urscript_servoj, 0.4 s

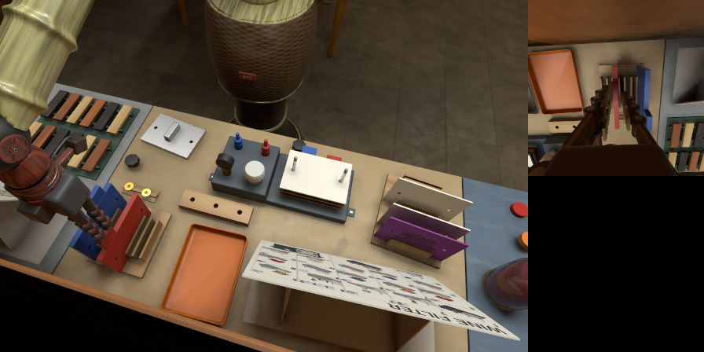R joints 10 61 -2 53 1 67 -7, 837 -136 197, 1 1 -100, -5 -100 -1, 19. Torso joints 282. Base. Camera 983 227 785, -49 -10 -87, -23 97 2
servoj([0.1717, 1.0718, -0.0414, 0.9301, 0.0126, 1.1646, -0.1284])
rq_move(218)
set_torso([0.282])
set_base([0.000, 0.000, 0.0000])

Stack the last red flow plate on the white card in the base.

servoj([0.1699, 1.0992, -0.0220, 0.9270, 0.0127, 1.1210, -0.1273])
set_base([0.000, 0.000, -0.0001])
